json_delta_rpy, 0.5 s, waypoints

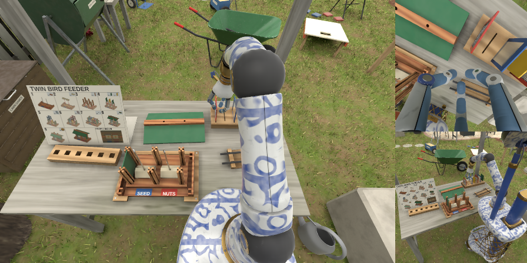R 583 54 997, 0 10 -99, -1 -99 -10, 20, tips 0 -18 146, 15 9 147, -16 9 147. Base. Head 0 54. Camera 13 151 1593, 59 0 -81, 0 -100 0

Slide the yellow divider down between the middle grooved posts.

{"arm": {"position": {"x": 96.7, "y": -153.1, "z": -34.2}, "rotation": {"roll": 0.8, "pitch": -0.6, "yaw": -0.4}, "thumb": {"thumb_x": 0.0, "thumb_y": 0.3, "thumb_z": 0.0}, "index": {"index_x": 0.5, "index_y": 0.6, "index_z": 0.0}, "middle": {"middle_x": -0.1, "middle_y": 0.1, "middle_z": 0.0}}, "base": {"forward": 0.1, "left": 0.0, "turn_left": 0.0}, "head": {"pan": 0.1, "tilt": 0.0}}
